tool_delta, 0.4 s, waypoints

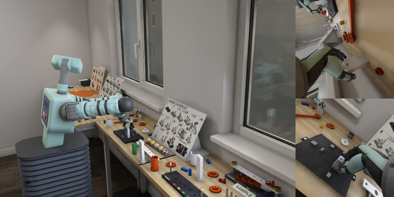R -166 748 1859, -17 97 17, 86 7 50, 15, tips 13 27 104, 17 55 105, 3 55 104. L -100 752 2267, 81 53 26, -30 0 95, 54, tips 12 -6 105, 18 -73 106, 4 -73 105. Base. Camera 816, -1 27 96, 100 3 0

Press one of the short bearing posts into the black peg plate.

R500500500500500500503t500498499i500502500m500502500 L512499507500500500501t500501500i500500500m500500500 B500500500
